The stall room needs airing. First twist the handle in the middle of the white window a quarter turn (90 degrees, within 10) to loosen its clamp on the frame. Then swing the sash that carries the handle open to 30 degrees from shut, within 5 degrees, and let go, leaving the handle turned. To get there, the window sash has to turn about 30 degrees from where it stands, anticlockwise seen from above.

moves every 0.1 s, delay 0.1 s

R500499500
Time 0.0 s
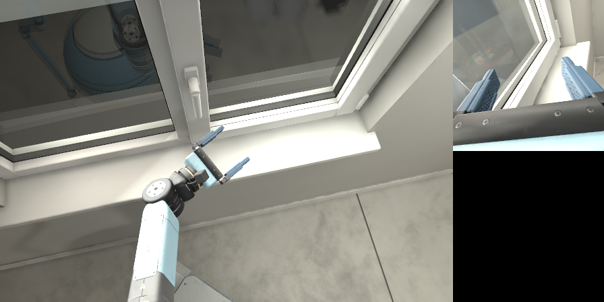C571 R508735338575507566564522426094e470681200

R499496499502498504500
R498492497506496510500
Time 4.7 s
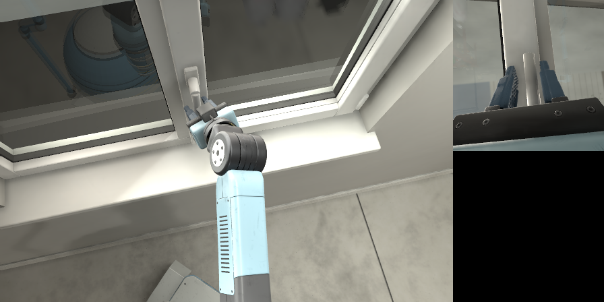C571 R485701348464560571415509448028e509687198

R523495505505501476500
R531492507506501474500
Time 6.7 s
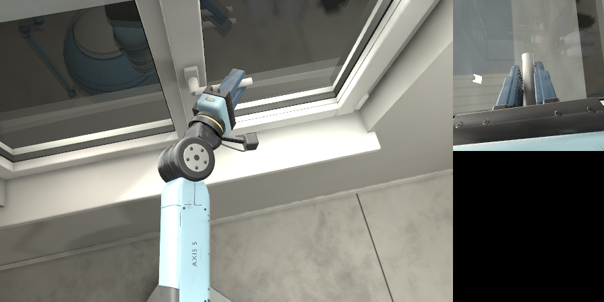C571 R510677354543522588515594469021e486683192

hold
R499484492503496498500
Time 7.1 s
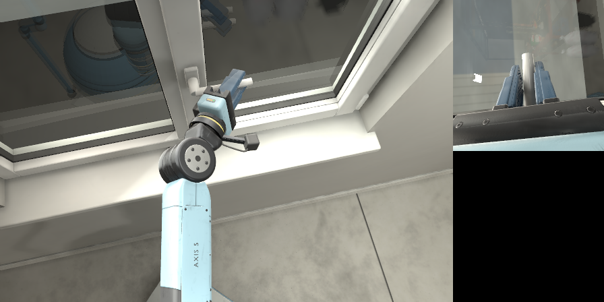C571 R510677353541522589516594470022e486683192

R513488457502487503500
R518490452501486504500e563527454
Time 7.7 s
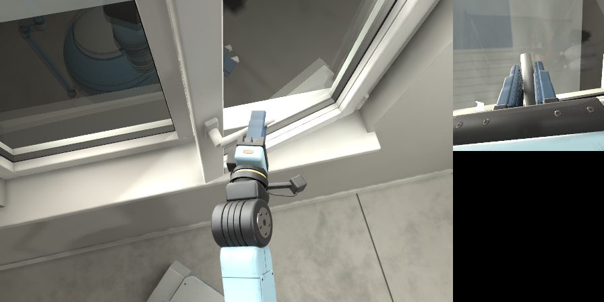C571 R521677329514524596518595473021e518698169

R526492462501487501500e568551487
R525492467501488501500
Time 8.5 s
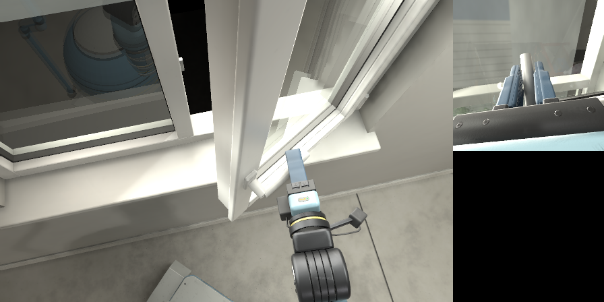C571 R535677311491525596524595478021e554726164

hold
R500497499501500501540
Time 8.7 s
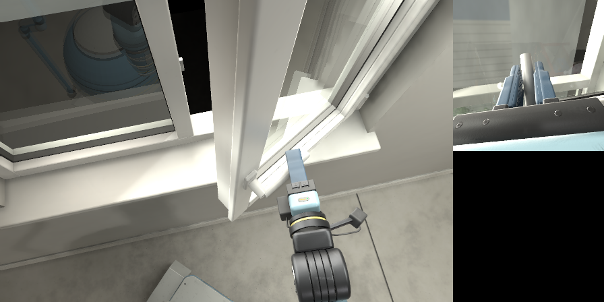C571 R535677311491525596524595478021e554726164

R500496498501500501540
R501496495501500501540
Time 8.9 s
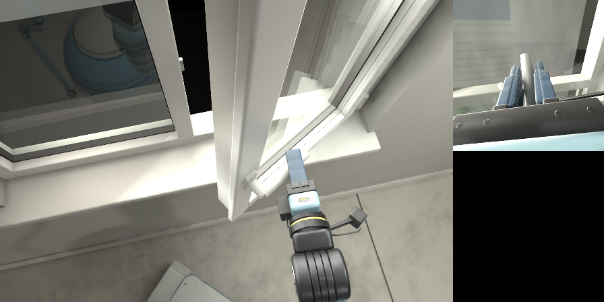C571 R535677311491524597524595479023e555726164

R501496490501500501540
R502494478500500501540
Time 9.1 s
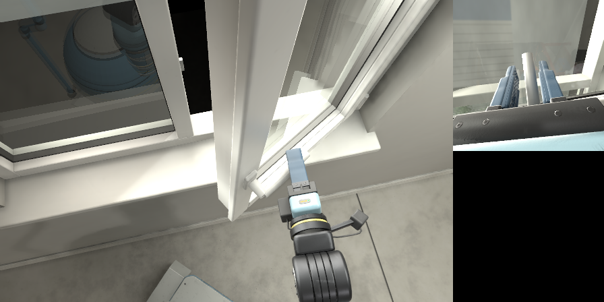C571 R536676309491524597523595479037e555726163

R502490465500500500540
R503487453500500500540
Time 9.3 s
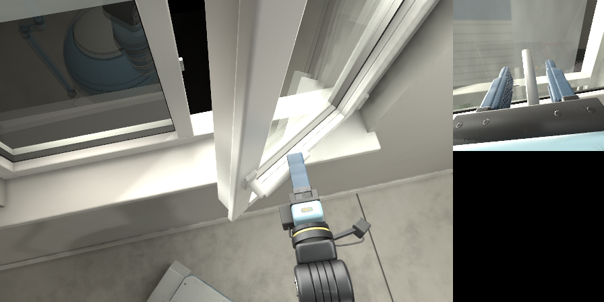C571 R536675302491523597523595479059e554729158

R504487450500500500535e500518475
R504488454e500516479
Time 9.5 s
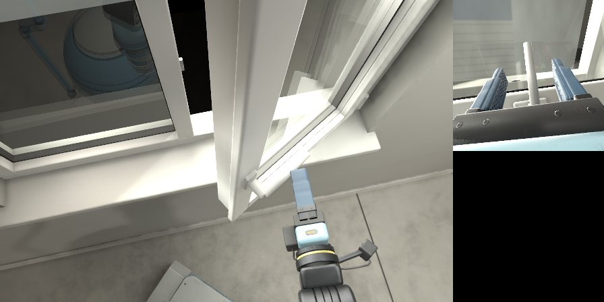C571 R537672291491523597523595479077e554733153

R503490463e499513484
R501493475
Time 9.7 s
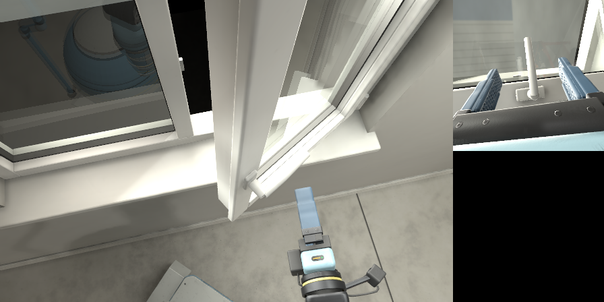C571 R538670283491523597523595479094e554735149

R501495485
R500497493
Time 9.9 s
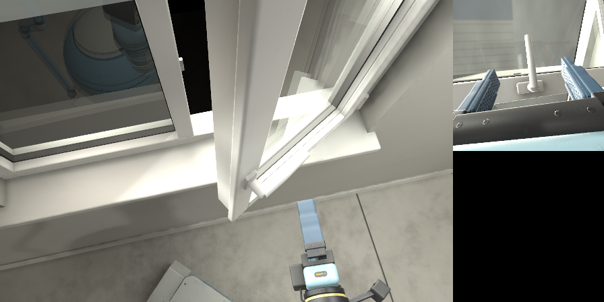C571 R538669280491523597523595479094e554736148

hold
hold
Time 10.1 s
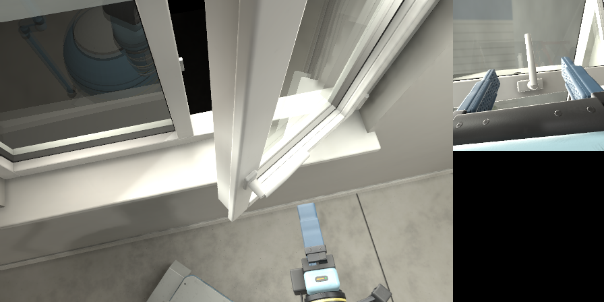C571 R538669279491523597523595479094e554737148

hold
hold
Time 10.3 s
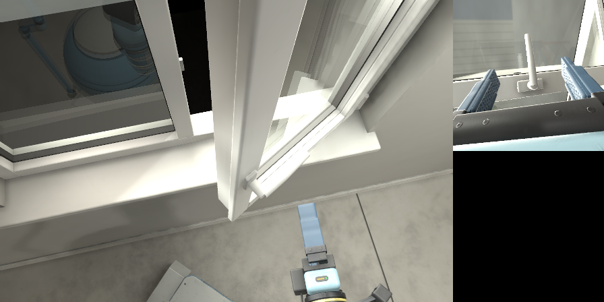C571 R538669279491523597523595479094e554737148

hold
hold
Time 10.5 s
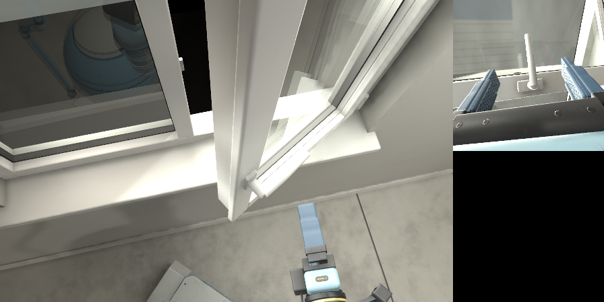C571 R538669279491523597523595479094e554737148

hold
hold
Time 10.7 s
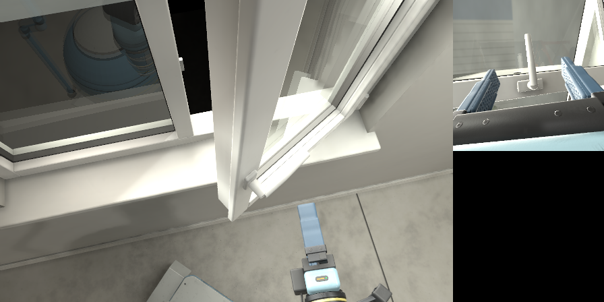C571 R538669279491523597523595479094e554737148

hold
hold
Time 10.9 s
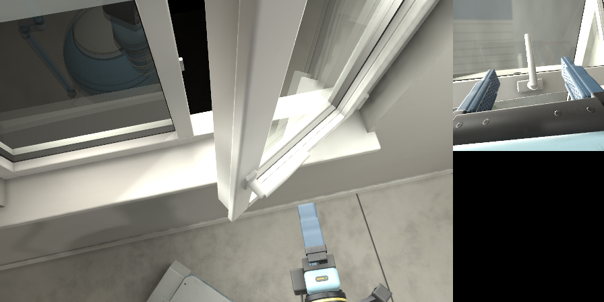C571 R538669279491523597523595479094e554737148

hold
hold
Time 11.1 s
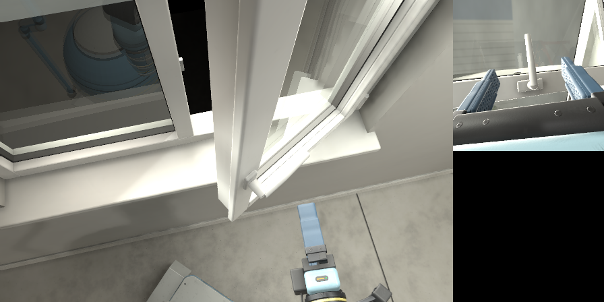C571 R538669279491523597523595479094e554737148

hold
hold
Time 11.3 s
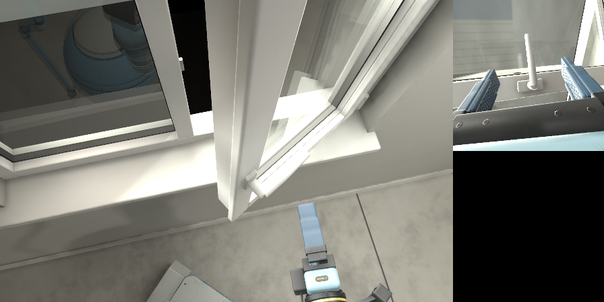C571 R538669279491523597523595479094e554737148

hold
hold
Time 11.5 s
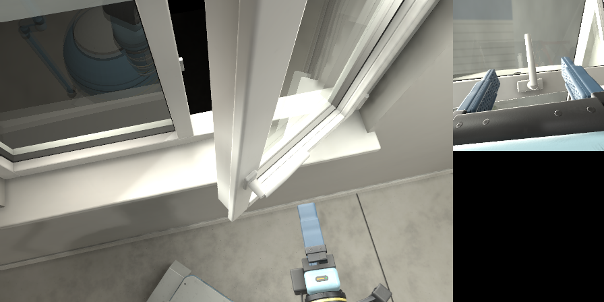C571 R538669279491523597523595479094e554737148

done
